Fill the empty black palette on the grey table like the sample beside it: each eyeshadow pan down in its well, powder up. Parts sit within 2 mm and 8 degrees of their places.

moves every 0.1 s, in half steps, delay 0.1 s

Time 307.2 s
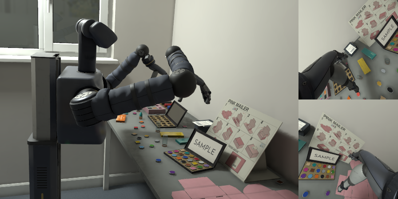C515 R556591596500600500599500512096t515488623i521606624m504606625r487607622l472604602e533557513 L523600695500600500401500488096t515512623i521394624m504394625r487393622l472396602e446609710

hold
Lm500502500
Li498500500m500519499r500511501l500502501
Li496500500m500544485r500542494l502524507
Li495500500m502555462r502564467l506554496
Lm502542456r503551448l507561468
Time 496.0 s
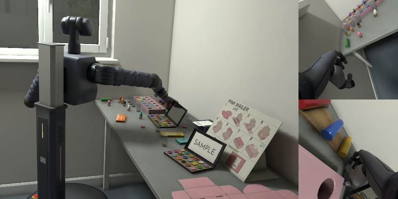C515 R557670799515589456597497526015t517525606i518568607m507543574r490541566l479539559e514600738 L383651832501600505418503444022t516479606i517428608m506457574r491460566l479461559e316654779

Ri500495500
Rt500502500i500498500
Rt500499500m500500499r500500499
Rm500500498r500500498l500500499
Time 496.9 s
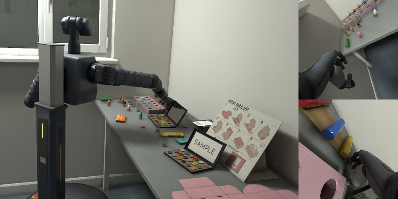C515 R556671799515589457597497526012t517527606i517565608m507543571r490541563l479540557e514601738 L383651832501600505418503444022t516479606i517428608m506457574r491460566l479461559e316654779

R511458515500492500500
R515446529500484500500m500500499r500500499l500500499
R507432538500476500500
R490422539500470500500e510450495
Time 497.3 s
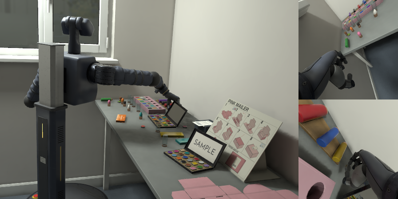C515 R559661803518589458594497533012t517527606i517565608m507543571r490540563l478540557e514597738 L383650832501600505418503444022t516479606i517428608m506457574r491460566l479461559e316654779

R459424526501470498500
R433432508501474498500
R426444476500474500500
R439452445499472502500
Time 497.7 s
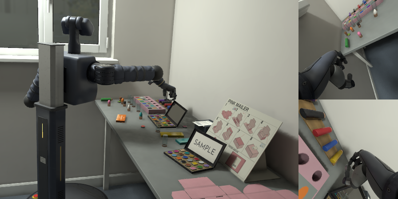C515 R549646808527589463585496553012t517527606i517565608m507543570r490540562l478540556e518587734 L383651832501600505418503444022t516479606i517428608m506457574r491460566l479461559e316654778

R464476416500468503500e550470396
R487500399500466503500
R499520391499468502500
R502528393499468502500
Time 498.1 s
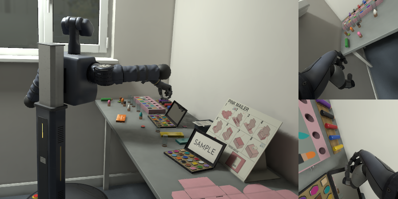C515 R542642790535589471570496571012t517527606i517565608m507543570r490540562l478540556e527581713 L383651832501600505418503444022t516479606i517428608m506457574r491460566l479461559e316654779

R502538396499468502500
R505542399499468502500
R509542397499468502500e493512370
R512540397500468500500
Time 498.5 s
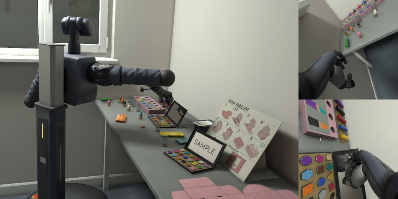C515 R543650768541589479551497586012t517527606i517565608m507543570r490540562l478540556e531585685 L383650832501600505418503444022t516479606i517428608m506457574r491460566l479461559e316654779

R514536398502466501500
R513536405500468500500
R509544434500478500500
R507552467499488502500
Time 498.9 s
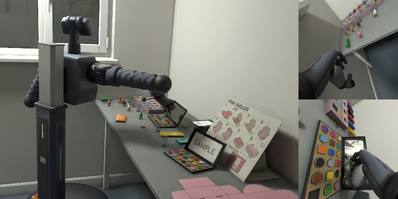C515 R546658748545589490530496595012t517527606i517565608m507543570r490540562l478540556e525587657 L383650832501600505418503444022t516479606i517428608m506457574r491460566l479461559e316654778

R508544491
R508526499
hold
R501502498
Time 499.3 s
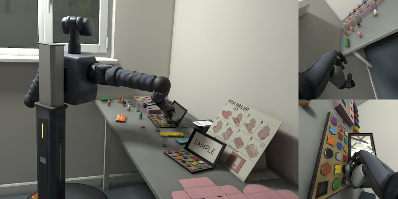C515 R547666746545589491526497596012t517527606i517565608m507543570r490540562l478540556e523589654 L383651832501600505418503443022t516479606i517428608m506457574r491460566l479461559e316654778

hold
hold
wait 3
R500504500
R501508498
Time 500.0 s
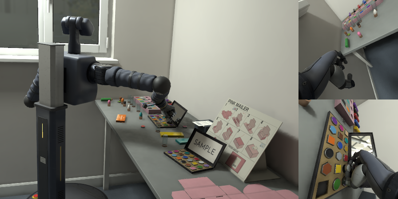C515 R547666746545589491526497596012t517527606i517565608m507543570r490540562l478540556e523589654 L383650832501600505418503444022t516479606i517428608m506457574r491460566l479461559e316654778

R501508498
R501506498
hold
hold
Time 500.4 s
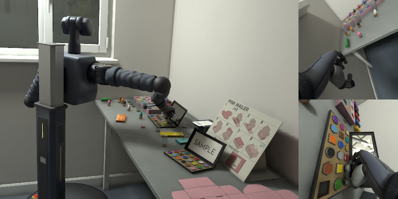C515 R548667746544589491527497596012t517527606i517565608m507543570r490540562l478540556e524589654 L383650832501600505418503444022t516479606i517428608m506457574r491460566l479461559e316654779

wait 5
R497498500
hold
R500500500
hold
hold
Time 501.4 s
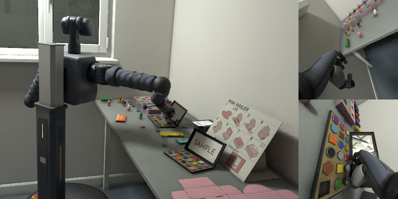C515 R548667745545589491527497596012t517527606i517565608m507543570r490540562l478540556e524589654 L383650832501600505418503444022t516479606i517428608m506457574r491460566l479461559e316654778

hold
Ri500499499
Ri500499500
Rt500498500i500502500
Rt500496501i500503500
Rt499495502i499504500
Rt499497500i499505500m500500501r500500501l500500501
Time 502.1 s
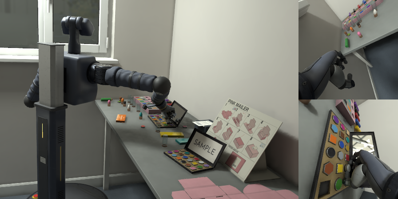C515 R548667746545589491526497596015t517525606i517567608m507543570r490540562l478540556e524589654 L383650832501600505418503444022t516479606i517428608m506457574r491460566l479461559e316654778

Rt500499499
Rm500500502r500500502l500500502
Ri500500499
R500498500l501500501
R500492500r500500501
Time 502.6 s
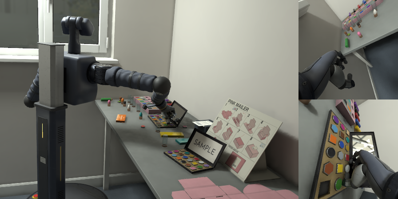C515 R548667745545589491526497596020t517522606i517572608m507543572r490540564l478539558e524589654 L383650832501600505418503444022t516479606i517428608m506457574r491460566l479461559e316654778

R500484500m500500501r500500501l501500501
R496472499m500500502r500500501
R490458499500502500500r500500501
R479446497
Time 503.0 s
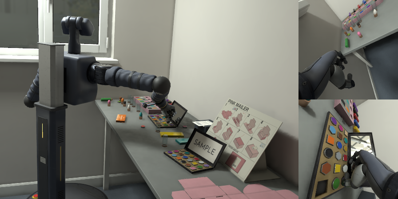C515 R547664745545589491526497596020t517522606i517571607m507543573r490540565l479539559e523589653 L383651832501600505418503444022t516479606i517428608m506457574r491460566l479461559e316654778

R461438496
R454442495500498500500
R464450496
R480466496
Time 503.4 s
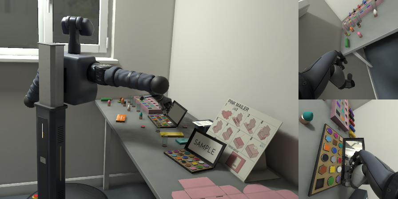C515 R540652745545589491527497596020t517522606i517571607m507543574r490540566l479539559e521588648 L383651832501600505418503444022t516479606i517428608m506457574r491460566l479461559e316654779

hold
hold
R500500500
hold
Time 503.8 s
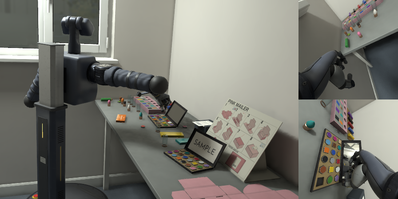C515 R538648744545589491526497596020t517522606i517571607m507543574r490540566l479539559e520587647 L383650832501600505418503444022t516479606i517428608m506457574r491460566l479461559e316654779

Rt500500501i499501502
Rt501495509i498508511
Rt501483517i498521517
Rt501473516i499527514
Rt501471507i501521505
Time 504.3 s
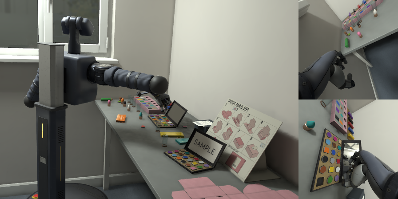C515 R538647744545589491526497596031t518517616i515581619m507543574r490540566l479539559e520587647 L383650832501600505418503444022t516479606i517428608m506457574r491460566l479461559e316654779

Rt498483501
Ri500505498
Rt497497499i500506498
hold
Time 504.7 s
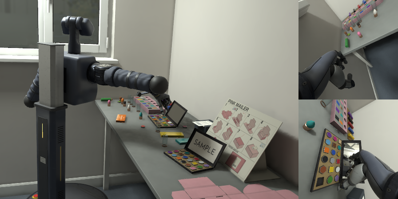C515 R538647744545589491526497596067t516490624i515599626m507543574r490540566l479539559e520587647 L383650832501600505418503444022t516479606i517428608m506457574r491460566l479461559e316654778

hold
Rt500499500
hold
hold
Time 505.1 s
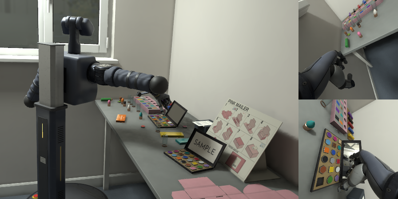C515 R538647744545589491526497596071t515487623i515603625m507543574r490540566l479539559e520587647 L383650832501600505418503444022t516479606i517428608m506457574r491460566l479461559e316654778

hold
R502482501500500506500t500508502i500492501
R507464501501500511500t500513502i500488501
R529454509501498520500t500513501i500490500
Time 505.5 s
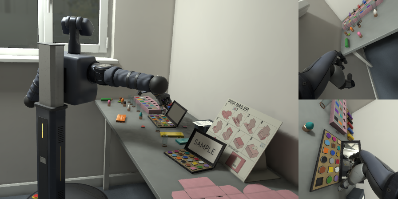C515 R538645744542590491527497596064t515491624i515597626m507543574r490540566l479539559e520587647 L383651832501600505418503444022t516479606i517428608m506457574r491460566l479461559e316654778

R551452520505496528500t500510500
R570450529508494531500i500494499
R580452532508494528500t500504499i500489500
R589460532508494528500t500509500i500489500
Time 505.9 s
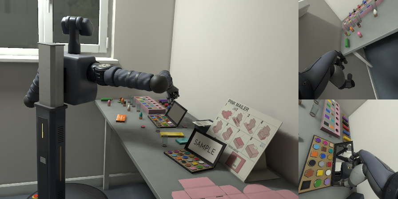C515 R549635749524597496524498597047t515504625i515587626m507543574r490540566l479539559e520586648 L383650832501600505418503444022t516479606i517428608m506457574r491460566l479461559e316654778

R594470528506492529500t500511500i500489500e524480555
R600482522507492532500t500509500i500495500e526478568
R601494518507492532500t500508500i500495500
R593510514506492529500t500499500i500497500
